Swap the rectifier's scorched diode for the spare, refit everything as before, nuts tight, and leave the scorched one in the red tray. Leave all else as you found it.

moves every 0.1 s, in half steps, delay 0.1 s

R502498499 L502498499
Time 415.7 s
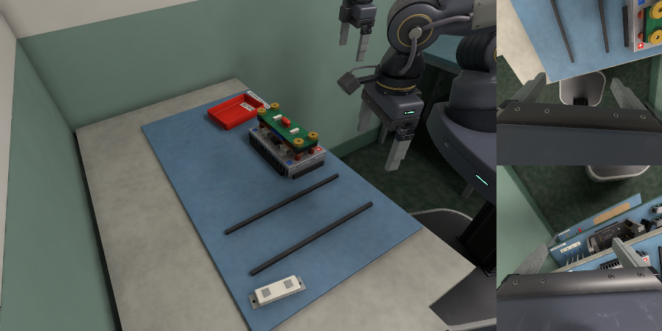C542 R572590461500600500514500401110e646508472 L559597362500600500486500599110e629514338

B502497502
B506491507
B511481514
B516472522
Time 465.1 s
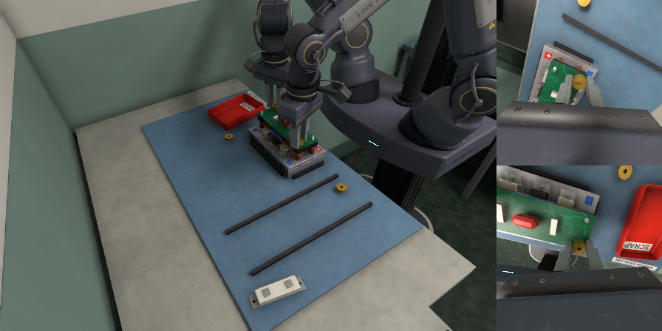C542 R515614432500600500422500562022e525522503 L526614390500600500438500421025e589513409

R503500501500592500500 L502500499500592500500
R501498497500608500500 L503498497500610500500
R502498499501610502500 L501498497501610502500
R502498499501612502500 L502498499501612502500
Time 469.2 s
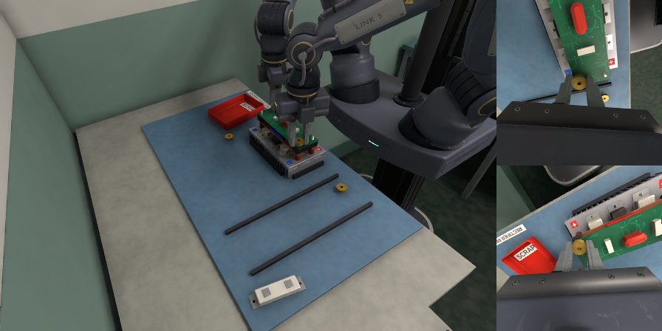C542 R515614432500600500537500407022e540511492 L526613390500600500593500537022e592516374

R503500501500390500500 L504500499500388500500
R503500501500390500500e481510512 L504500499500388500500
R503500501500388500500 L504500499500388500500
R503500501500388500500 L504500500500390500500
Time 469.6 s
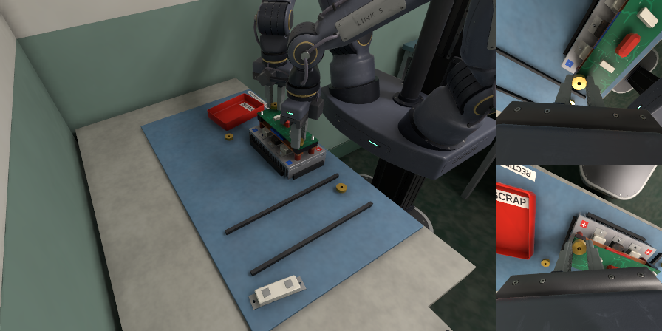C542 R515614432500600500594500466022e537513495 L525613390499600500534500594022e592513381

R503500501500390500500 L504500500502390499500
R503500501500390500500 L504500500502390499500
R503500501500388500500 L504500500502390499500e496494540
R503500501500388500500 L504500500502388499500
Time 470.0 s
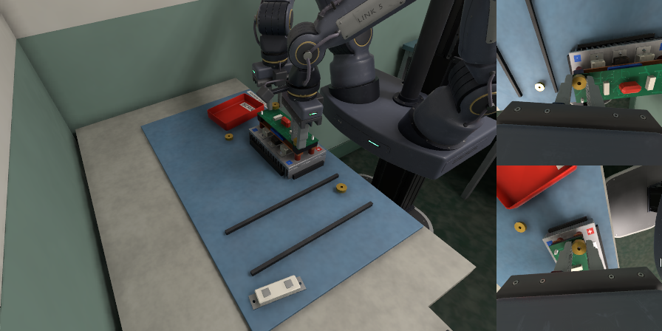C542 R515613432500600500588500547022e534515497 L525613390499600500453500588022e592512388

R503500501500388500500 L504500500500388500500
R503500501500388500500 L504500500500388500500
R503500501500390500500 L503500501502390499500
R503500501500390500500e477518513 L503500501502390499500
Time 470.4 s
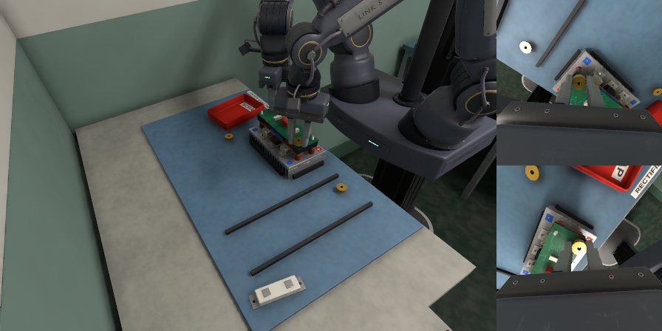C542 R515613432500600500533500594022e532517498 L526613390500600500406500533022e591511395

R503500501500388500500 L503500501500388500500
R503500501500390500500 L503500501500390500500
R503500501500388500500 L503500501500388500500
R503500501500396500510 L503498501500398500510
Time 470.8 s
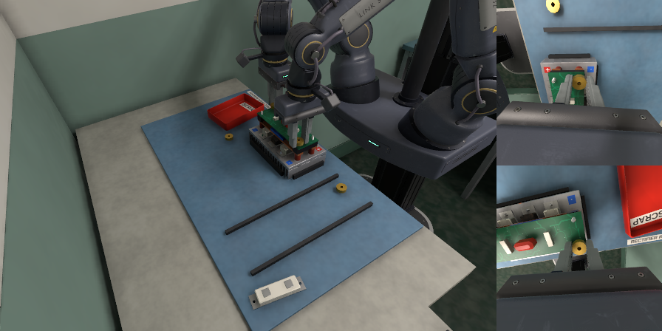C542 R515613432500600500442500581022e526521502 L526613390500600500419500441022e590512406

R503500501500436500509 L503498501500436500509
R503500501500484500500 L503498501500484500500
R503500501500544500500 L503500501500544500500
R502500499500592500500 L502500499500592500500
